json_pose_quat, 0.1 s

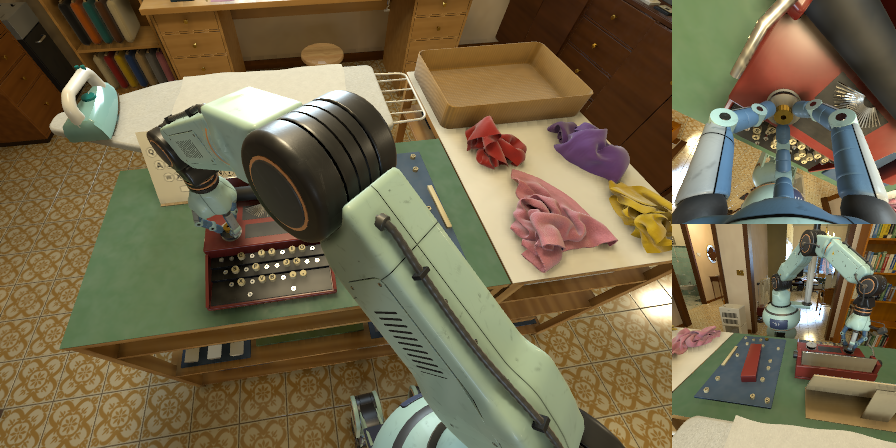R 463 396 927, 0 -1 -100, 17 -99 1, 24, tips 0 -20 146, 17 10 146, -18 9 146. Base. Head -8 56. Camera 43 200 1515, 55 -8 -83, -14 -99 0
{"arm": {"position": [0.463, 0.396, 0.927], "rotation": [0.004, 0.996, 0.084, -0.003], "gripper": 0.024, "thumb": [0.000, -0.020, 0.146], "index": [0.017, 0.010, 0.146], "middle": [-0.018, 0.009, 0.146]}, "base": [0.000, 0.000, 0.000], "head": [-0.138, 0.980]}

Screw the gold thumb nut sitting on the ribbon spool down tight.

{"arm": {"position": [0.463, 0.396, 0.926], "rotation": [0.002, 0.944, 0.331, -0.001], "gripper": 0.027, "thumb": [0.000, -0.021, 0.146], "index": [0.019, 0.011, 0.146], "middle": [-0.019, 0.010, 0.146]}, "head": [-0.138, 0.978]}
